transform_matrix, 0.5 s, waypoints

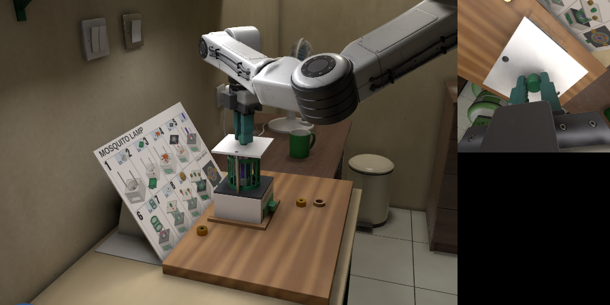R 765 -233 1000, 0 0 -100, 42 -91 0, 23. Base. Camera 857 765 1359, -5 -93 -37, -100 6 -3
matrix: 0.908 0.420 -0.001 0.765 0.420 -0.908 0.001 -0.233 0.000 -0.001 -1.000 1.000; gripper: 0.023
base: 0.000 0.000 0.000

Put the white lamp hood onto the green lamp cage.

matrix: 0.909 0.416 -0.006 0.764 0.416 -0.909 -0.001 -0.233 -0.006 -0.002 -1.000 0.981; gripper: 0.013
